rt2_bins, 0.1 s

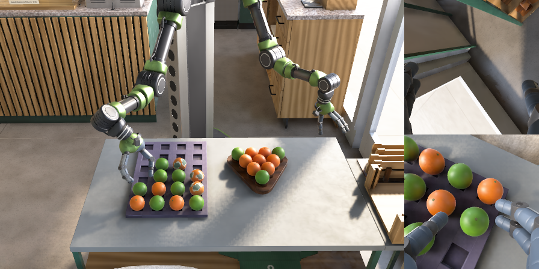R 544 -716 850, 63 -17 -75, -11 -98 13, 60, tips 0 -39 145, 12 38 147, -12 38 147. L 687 221 704, 57 0 -82, -82 0 -57, 126, tips 0 75 145, 12 -74 147, -12 -74 147. Camera 1500 -1181 1781, -64 50 -59, 62 79 -1

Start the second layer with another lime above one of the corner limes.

0 127 126 118 128 128 128 132 128 128 128 128 128 128 128 128 128 128 128 128 128 128 128 0 128 128 128 128 128 128 128 128 128
